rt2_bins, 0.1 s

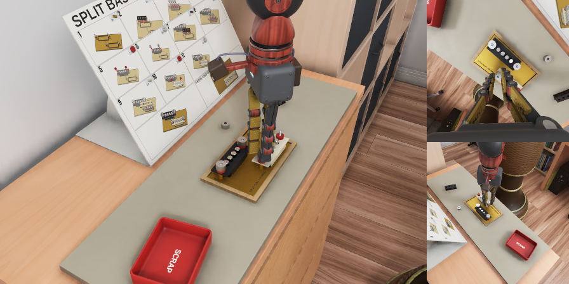R 598 209 848, -2 0 -100, 53 -85 -1, 15. Camera 481 785 1335, 26 -73 -63, -94 -34 0

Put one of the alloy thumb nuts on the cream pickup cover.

0 128 128 128 128 128 128 204
